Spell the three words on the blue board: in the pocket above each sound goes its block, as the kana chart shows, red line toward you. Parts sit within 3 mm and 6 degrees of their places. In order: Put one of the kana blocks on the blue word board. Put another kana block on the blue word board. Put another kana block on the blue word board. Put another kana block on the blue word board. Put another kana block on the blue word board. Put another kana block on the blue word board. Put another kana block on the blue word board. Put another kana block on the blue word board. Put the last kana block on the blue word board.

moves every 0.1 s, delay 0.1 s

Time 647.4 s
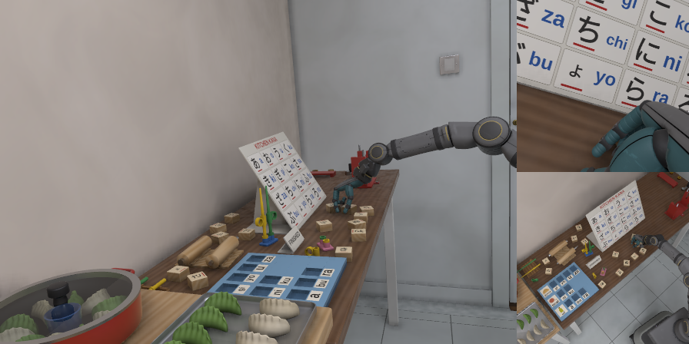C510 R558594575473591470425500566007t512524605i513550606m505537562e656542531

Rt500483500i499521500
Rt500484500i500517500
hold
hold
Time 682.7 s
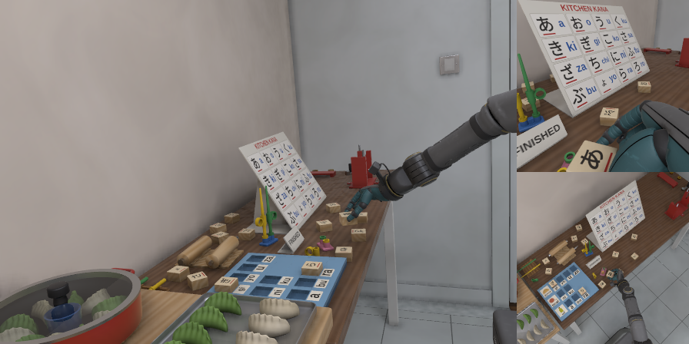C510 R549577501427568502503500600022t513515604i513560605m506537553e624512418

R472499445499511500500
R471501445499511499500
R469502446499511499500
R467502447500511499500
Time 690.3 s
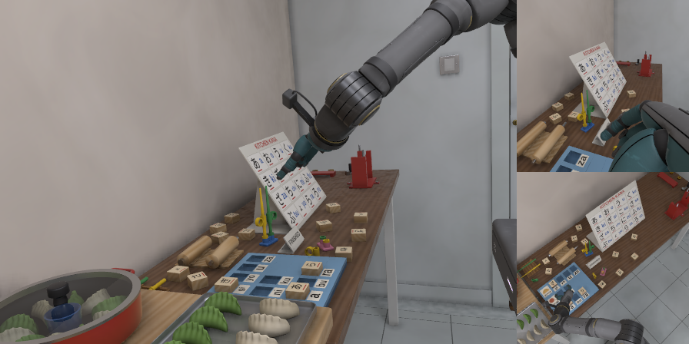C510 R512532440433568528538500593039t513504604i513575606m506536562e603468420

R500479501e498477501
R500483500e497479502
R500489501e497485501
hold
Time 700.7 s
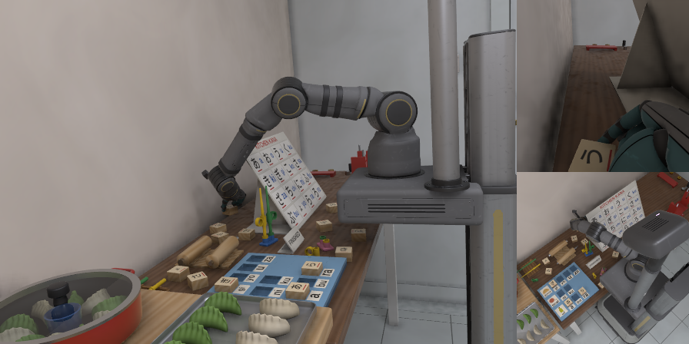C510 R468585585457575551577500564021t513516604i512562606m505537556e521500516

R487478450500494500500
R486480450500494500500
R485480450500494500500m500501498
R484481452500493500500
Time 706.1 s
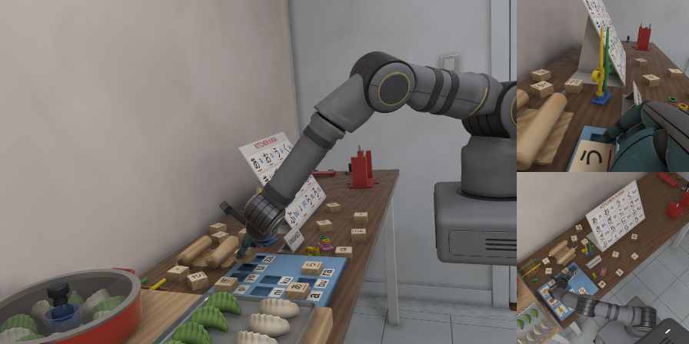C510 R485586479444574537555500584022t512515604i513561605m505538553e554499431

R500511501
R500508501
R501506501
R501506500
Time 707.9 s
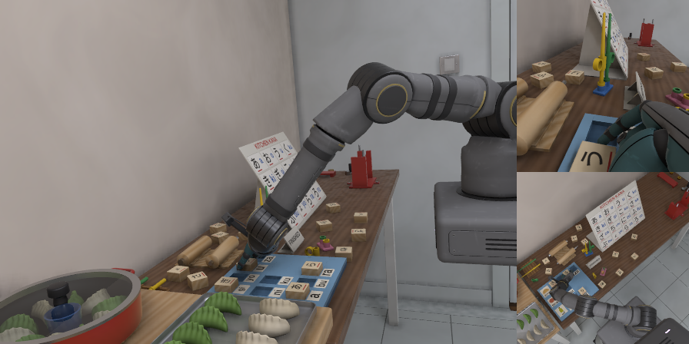C510 R485592479444574536554500584027t513512605i513565605m505538553e553503431

Rm500499506
R500498501t500498500i500502500m500500505
R500490501t500494500i500507500
R500480501499500499500i500506500e505485498
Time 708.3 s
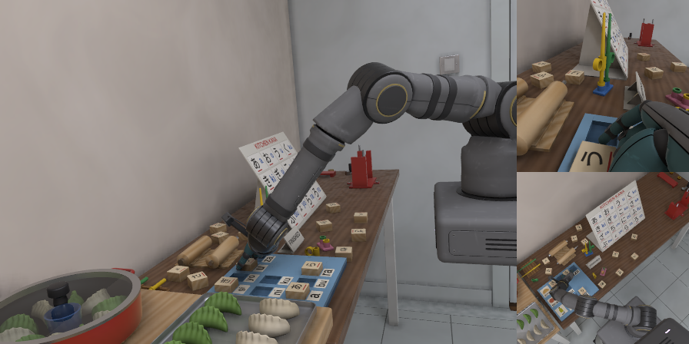C510 R485592479444574536554500584030t513510605i513568605m505536560e553503431

R497470503497500496500m500500501
R493465507495499493500
R488466514493499490500
R484470520492499488500
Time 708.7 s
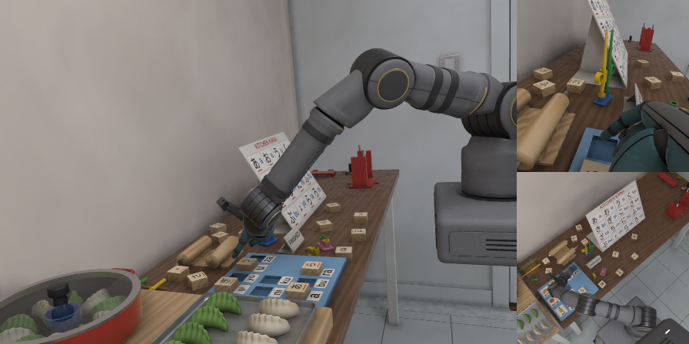C510 R484582480447578534554500584038t513505605i513574605m505536562e554496433

R484476526492500487500
R486482528492500489500
R492490521494500493500
hold
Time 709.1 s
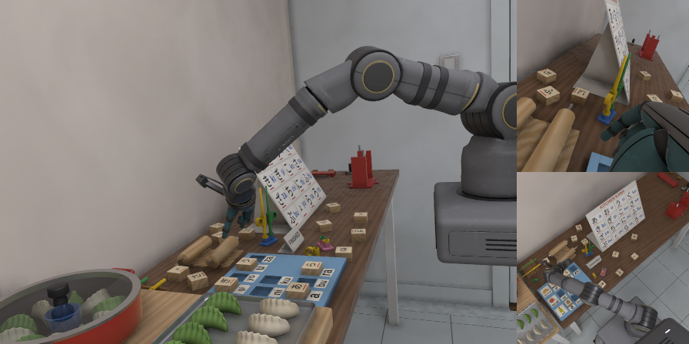C510 R479573488460588526554500584038t513504605i513574605m505536562e553494445

hold
R500499500
hold
B501499500
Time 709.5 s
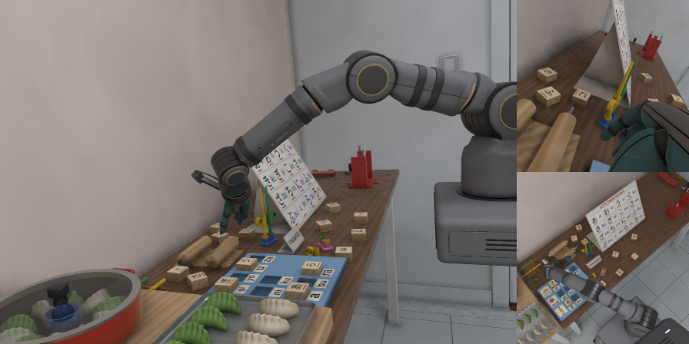C510 R478572490462590523554501584038t513504605i513574605m505536562e552495447

B507494500
B518484500
B530474500
B538467500
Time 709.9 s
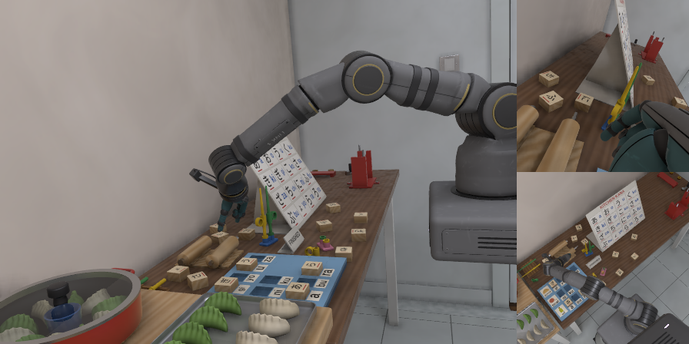C510 R475572495462589524554500584038t513504605i513574605m505536562e550495451

B539466500
B535470501
B525479501
B512490500
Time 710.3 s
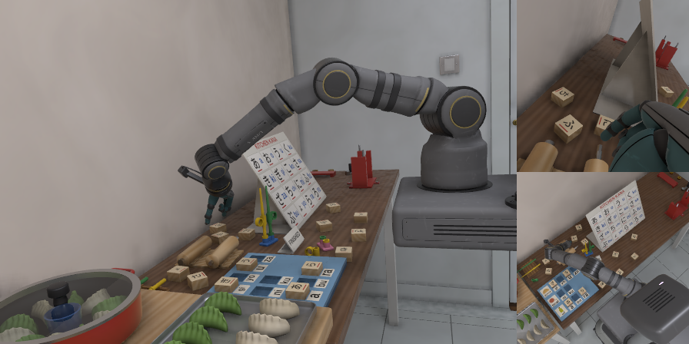C510 R465572514462590523554501584038t513504605i513574605m505536562e541495469

hold
hold
R501499500
hold
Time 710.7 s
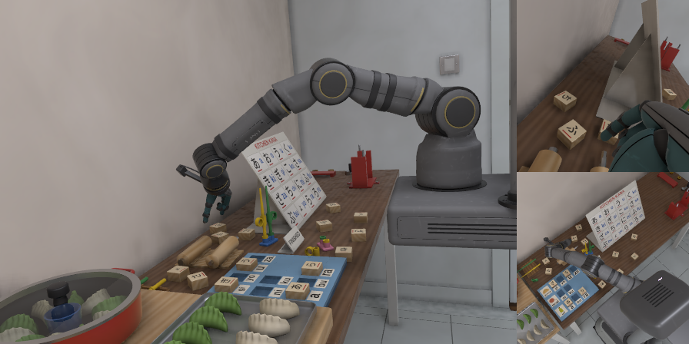C510 R465572515462590523554501584038t513504605i513574605m505536562e539495473

hold
hold
R502498519496500494500
R505497538493500489500
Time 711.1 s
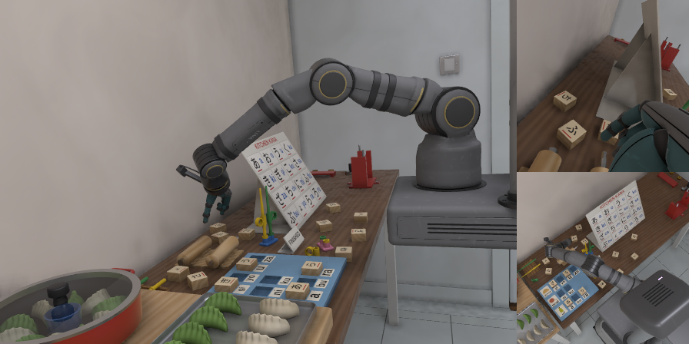C510 R465572516462590523554501584038t513504605i513574605m505536562e539495473

R515501552490500485500
R525507552489499484500
R534513548489499484500
R537518541490500485500e507507535
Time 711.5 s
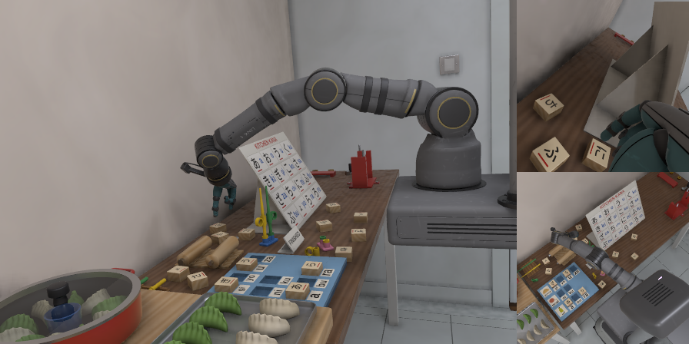C510 R471573533481597512553500585038t513504605i513574605m505536562e539499485

R531521529493500489500e505508529
R523521518495500492500
R512514509
R505506504499500498500
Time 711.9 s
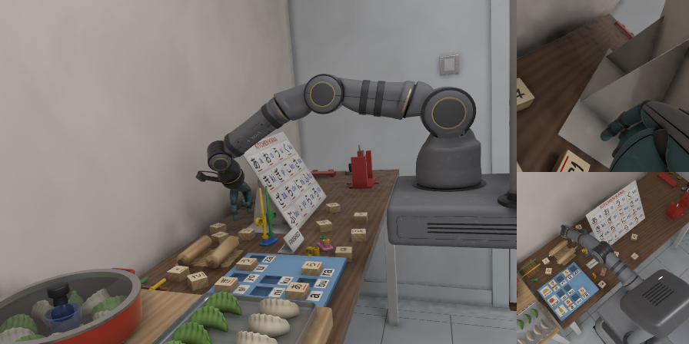C510 R482581543495600503553500585038t513504605i513574605m505536562e540502495

hold
hold
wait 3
R500499499
hold
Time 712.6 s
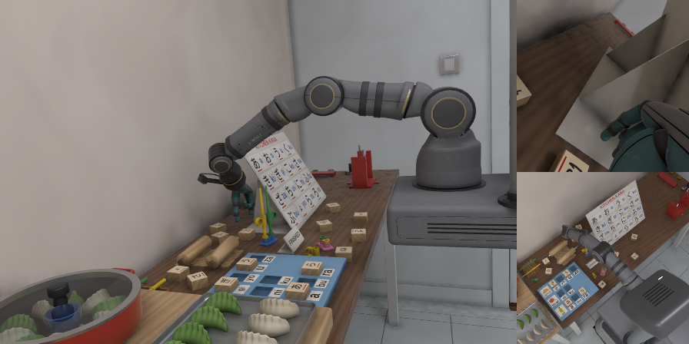C510 R482582544496600503553500585038t513504605i513574605m505536562e540503496

hold
hold
R501513501t500501500
R501526501499500500500t500505500i500495500
R501530501t500502500i500498500
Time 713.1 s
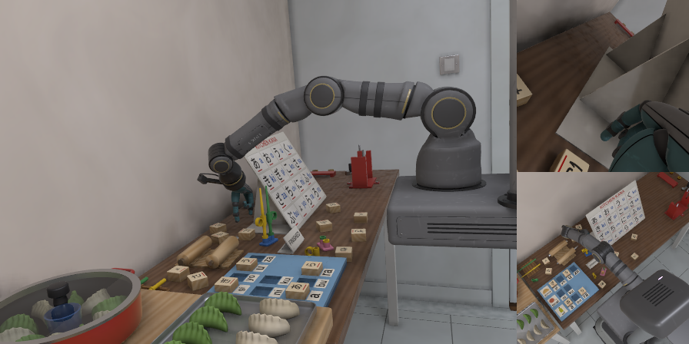C510 R482583544496600503553500585038t513504605i513574605m505536562e540503496

R500525501t500504500i500495500
R500517501t500504500i500495500
R501512500
R501507500t500504500i500495500
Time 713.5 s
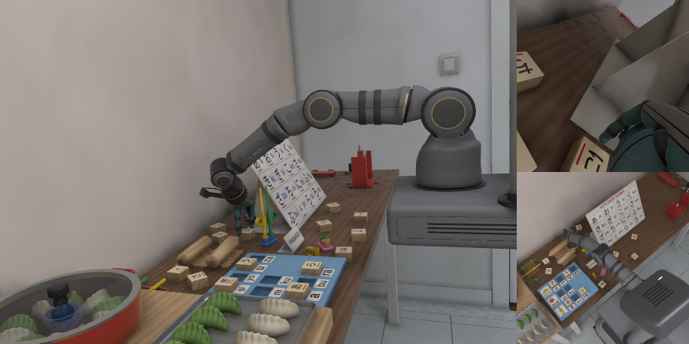C510 R482593544496600502553500585032t513508605i513569605m505536562e539511497

Rt500504500i500495500
Rt500504500i500495500
Rt500504500i500495500
Rt500504500i500495500
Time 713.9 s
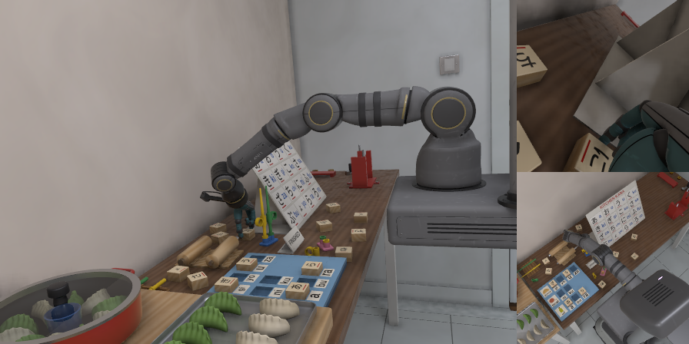C510 R482595544496600502553500585024t513513605i513563605m505536562e539512497

Rt500502500i500497500
Rt500507499i501493499m500500499
R500497500t500512498i501489497m500500497
R500486501i502488497
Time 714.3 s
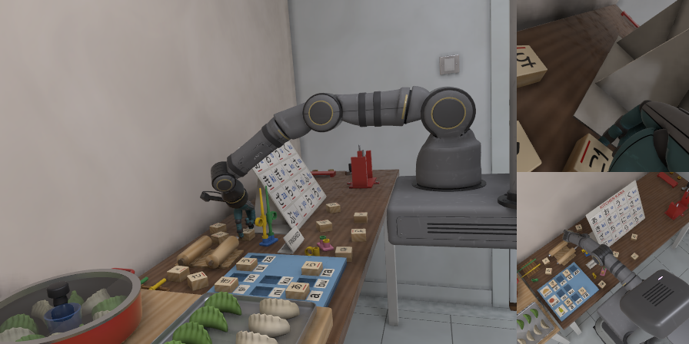C510 R482595544496600502553500585022t513514605i513562606m505536562e539512497

R500473500500499500500t501514498i502486497m500500497
R498463498500495500500m500500497
R495462495500491500500i501487497
R492469493500485500500m500500497
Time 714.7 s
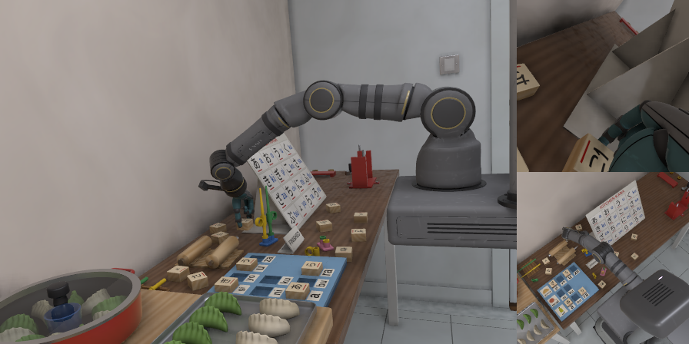C510 R482585543495600502550500587021t513515605i513561605m505537558e540505497

R491477492500481500500e506472491
R490484490500479500500
R489486488500478500500m500500498
R488488486500478500500
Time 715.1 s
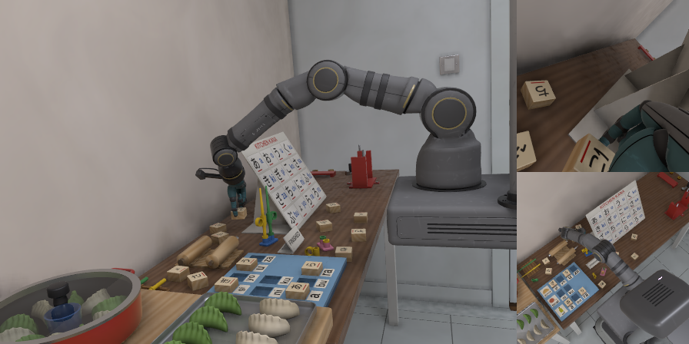C510 R478577540495600501528500596021t513515605i513561605m505537555e542494494

R488490484500478500500
R488492482500478500500
R488492481500478500500m500501499
R489493480500478500500
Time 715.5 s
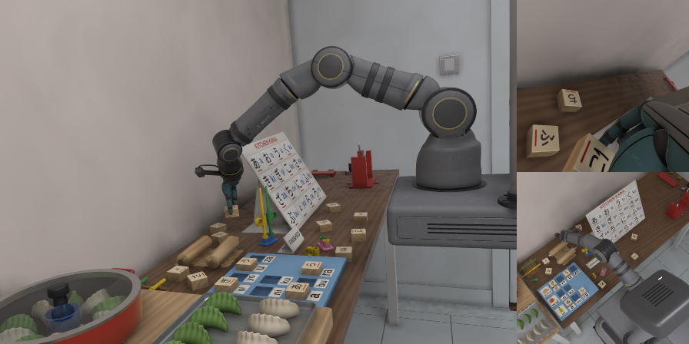C510 R474573533495600500500500600021t513515605i513561605m506537554e545488492

R490494478499478500500
R491496477499478500500
R491496476500478501500
R492497474500478501500
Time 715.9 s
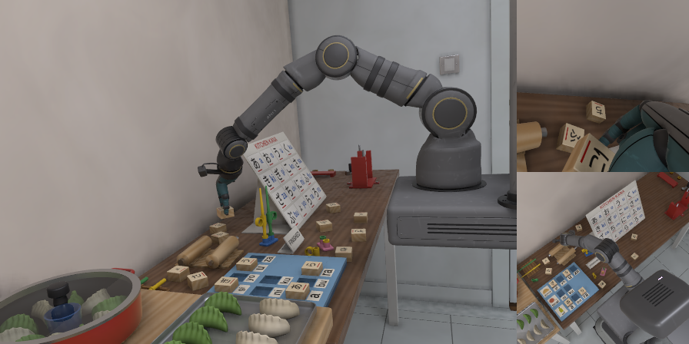C510 R470571525496600498472500596022t513515605i513561605m505538553e547483491

R494498473500478500500
R495498472500478500500
R497499472500478500500e506490493
R498499470499478500500e506490493
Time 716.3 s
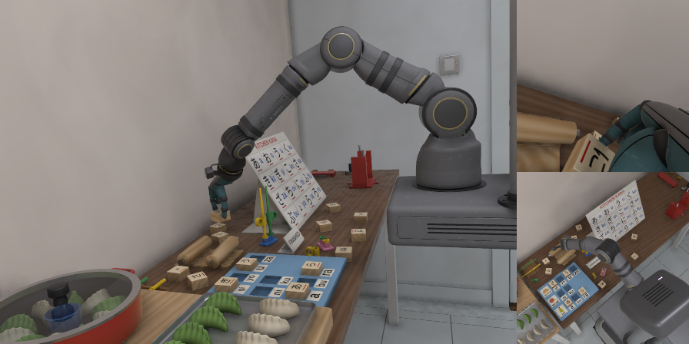C510 R468570514496600498446500584022t513515605i513561605m505538553e550479489

R500499470499478500500
R501499469499478500500
R502500469500478500500
R504501468500478500500
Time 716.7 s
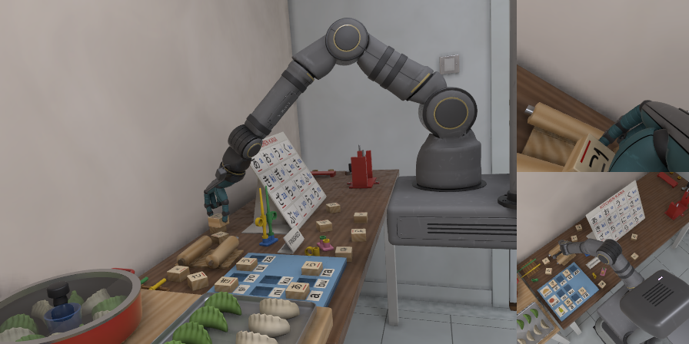C510 R468570503497600496424500565022t513515605i513561605m505538553e552475487

R506501468500478500500
R508501468499478500500
R508501468499478500500
R510501468499478500500
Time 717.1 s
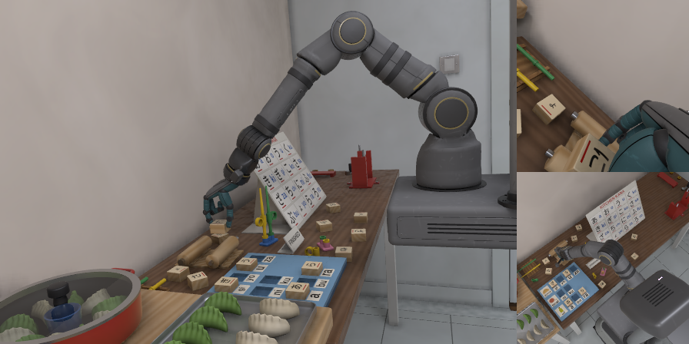C510 R470571491498600496409500541022t513515605i513561605m505538553e554472485

R511501467500478500500
R512501467500478500500
R513502468499478500500
R514502469499478500500e503496494
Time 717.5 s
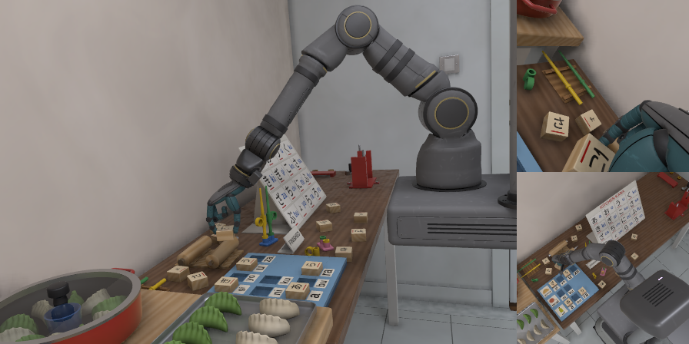C510 R475571478499600496401500513022t513515605i513561605m505538553e557470484

R514503470499478500500e503496490
R515504470500478500500e502497491
R515504471500478500500
R516504474500479500500
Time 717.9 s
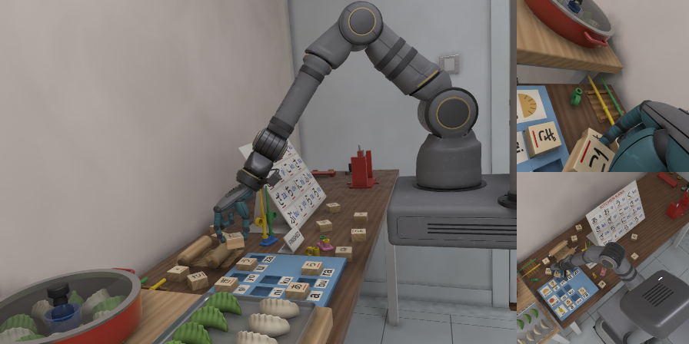C510 R480573467501600495401500484022t513515605i513561605m505538553e558468482

R515505475499478500500
R515506476499478500500
R514506477499478500500
R513507479500478500500
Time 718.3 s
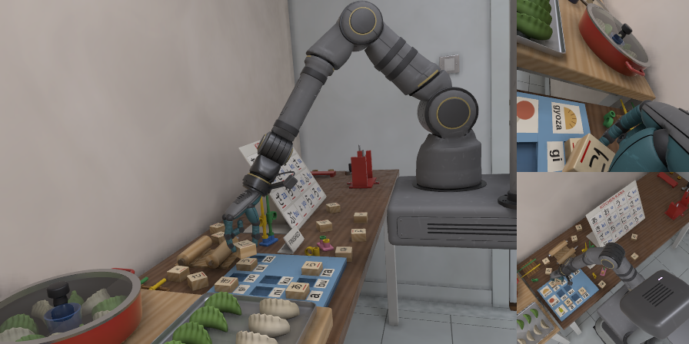C510 R486575457502600495410500457022t513515605i513561605m505538553e558468481

R512508481500478500500
R511509484500478500500
R510510487499478500500
R508512490499479499500
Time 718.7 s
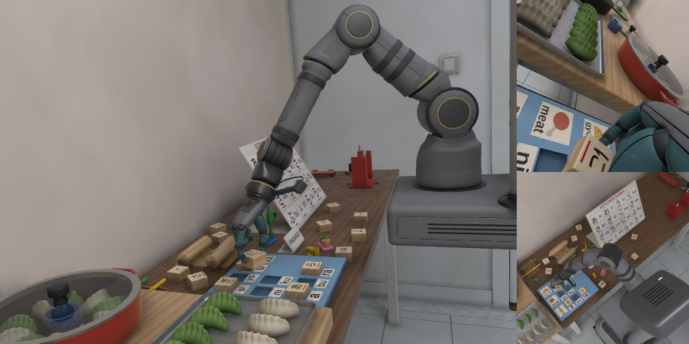C510 R490578450503600497425500434022t513515605i513561605m505538553e556470480

R506513493500480499500
R503512496500482500500
R502509498500486500500
R500505500500492500500
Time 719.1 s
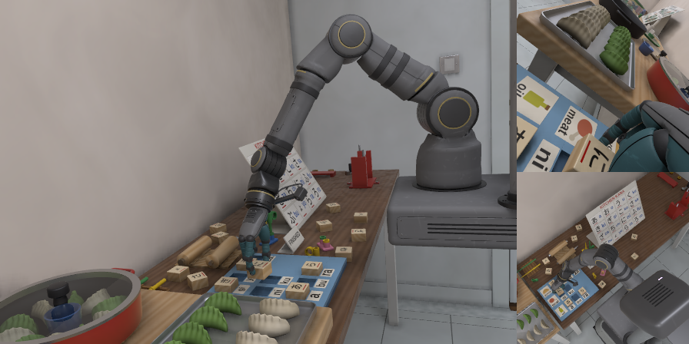C510 R492582447504600497444500417022t513515605i513561605m505538553e552475480

hold
hold
hold
R500506500499498500500
R500513500500497500500
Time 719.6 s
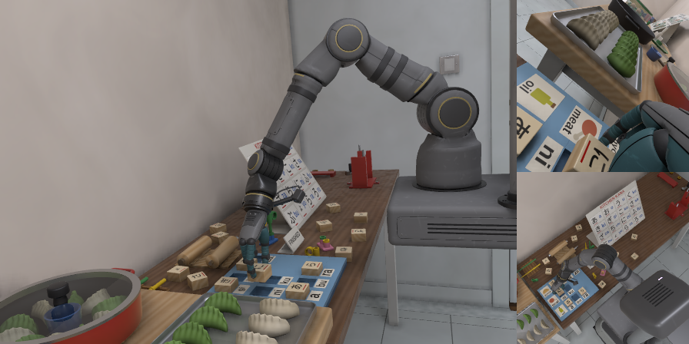C510 R492584447505600498448500414022t513515605i513561605m505538553e550476480

R500517500
R500515500
R500512501
R500508501
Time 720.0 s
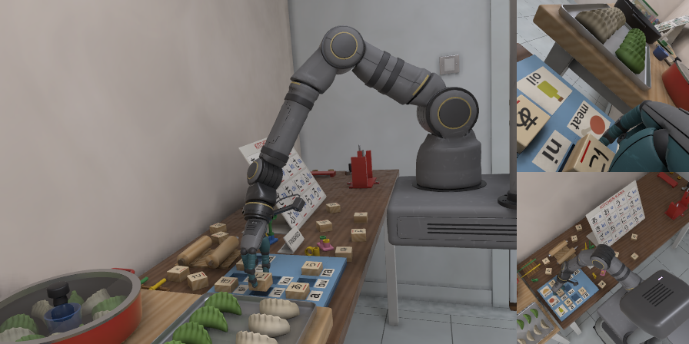C510 R492589447505600498451501413022t513515605i513561605m505538553e547480481

R500506501
R500505500
hold
R500501501
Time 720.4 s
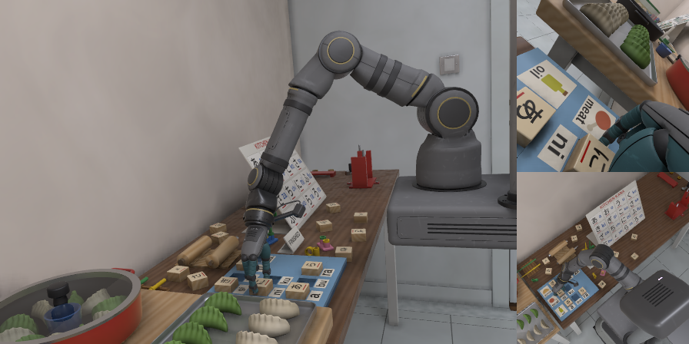C510 R492592447505600498450501413022t513515605i513561605m505538553e546482482

hold
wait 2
Rt500507499i501494499
Rt500499500i500499500
Ri500501500
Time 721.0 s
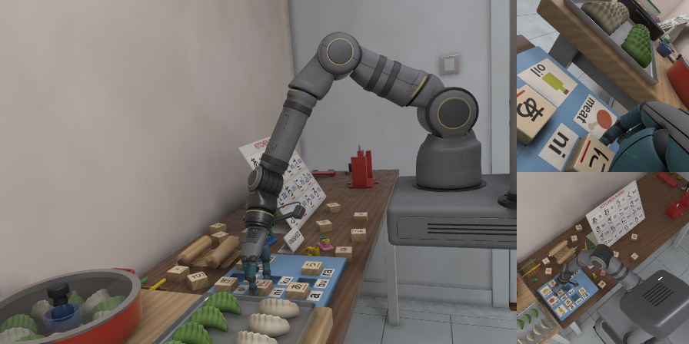C510 R492592447505600498450501413022t513515605i513561605m505538553e546483482

Rt500498500i500501500
Rt500498500i500502500
Rt500498500i500503500
Rt500496500i500506500m500499503
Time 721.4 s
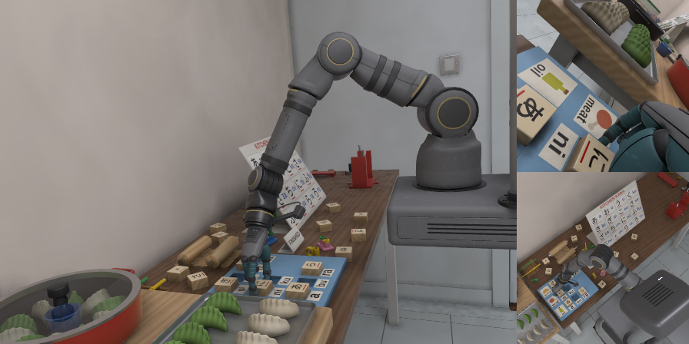C510 R492592447505600498450501413025t513512605i513563605m505538553e546483482

Rt500498500m500500505
Rm500500506
Rm500500505
R501494500t500496500i500505500m500500504
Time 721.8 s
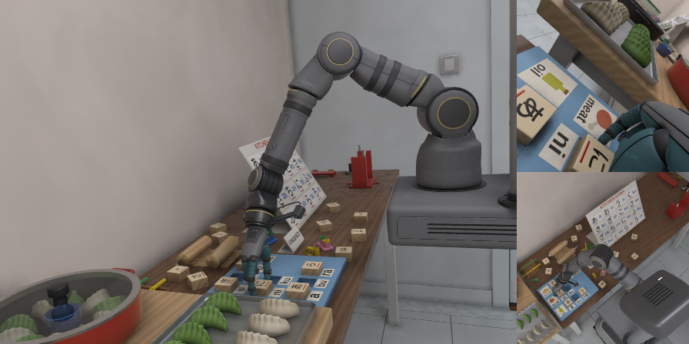C510 R492592447505600498450501413030t513510605i512568605m505537557e546483482

R501485500t500494500i500506500m500500503
R500474498499499500500m500500502
R498466494498498498500
R496465486497497496500
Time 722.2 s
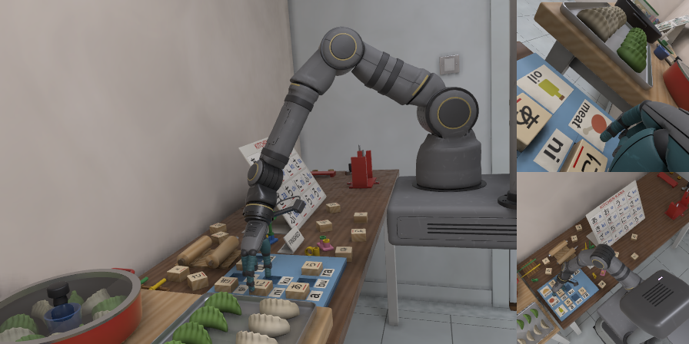C510 R492588447504600498451500413037t513505605i512574605m505537562e548479481

R493471477496496493500
R493482477497496493500
R495492486
hold
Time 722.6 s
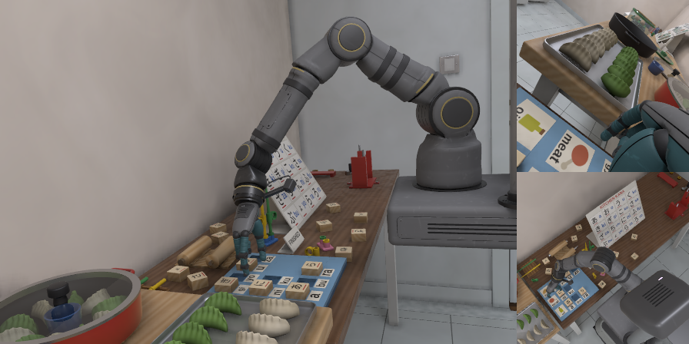C510 R490577440512599494455500411039t513504605i512574605m505537562e550476476

hold
R501499501
hold
B500499500
B499494500
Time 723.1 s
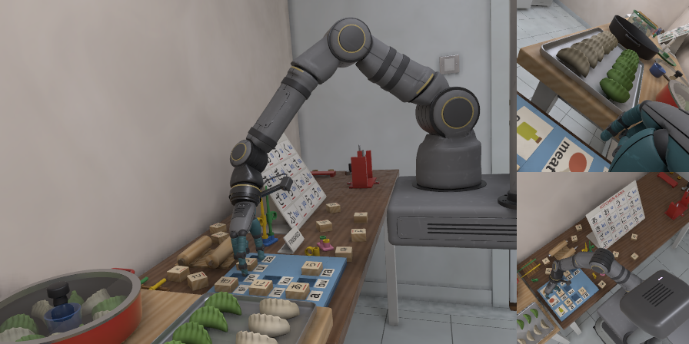C510 R490576438513599494455501411039t513504605i512574605m505537562e550477475

B499487500
B498480500
B498473500
B497467500
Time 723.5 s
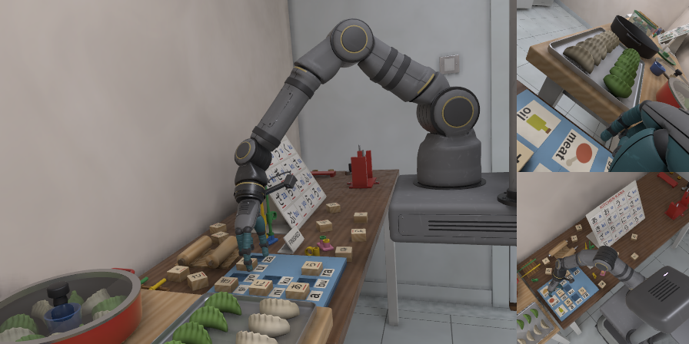C510 R493576444513599494455501411039t513504605i512574605m505537562e552477479

B497461500
B496455500
B496449501
B496444501
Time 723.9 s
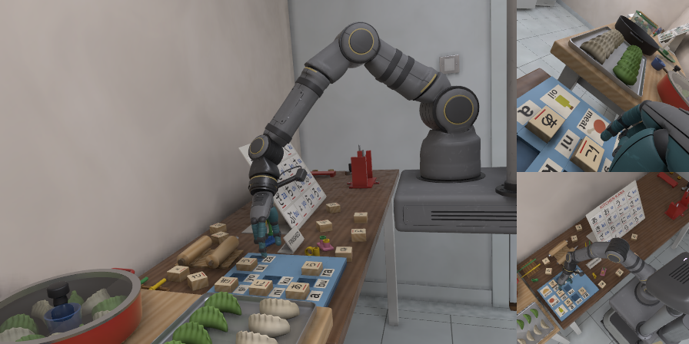C510 R501576459513599494455501411039t513504605i512574605m505537562e559477494

B495440500
B494436500
B494433500
B495430500
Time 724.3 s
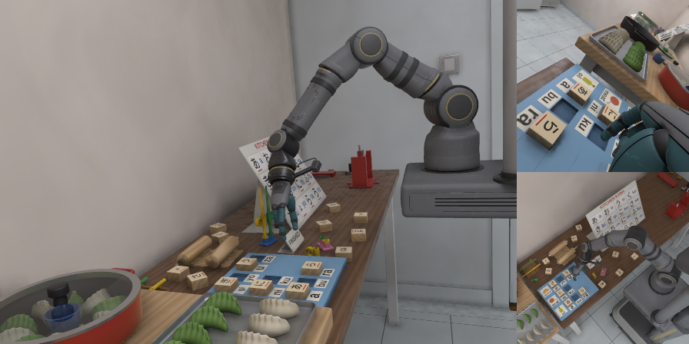C510 R512576482513599494455501410039t513504605i512574605m505537562e570477516

B495428500
B494427501
B494426501
B494425501
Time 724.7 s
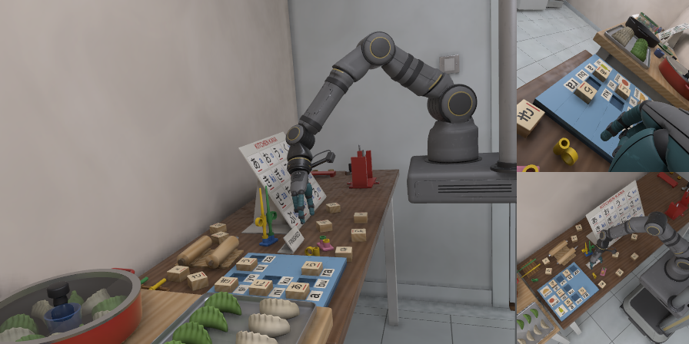C510 R526576510513599494456500410039t513504605i512574605m505537562e583477543

B494425500
B494427500
B494429500
B494431501
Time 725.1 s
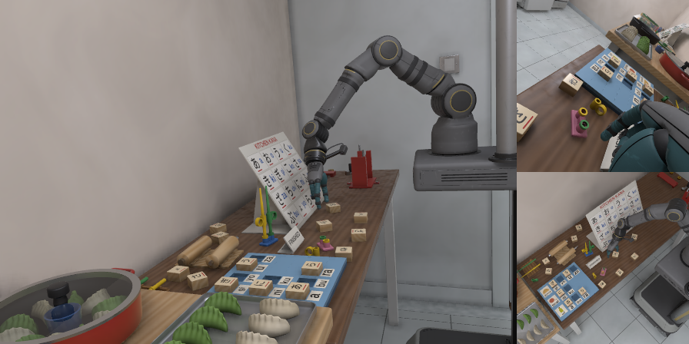C510 R540576538513599494456500410039t513504605i512574605m505537562e597477571

B494434500
B495438500
B495442500
B496447501
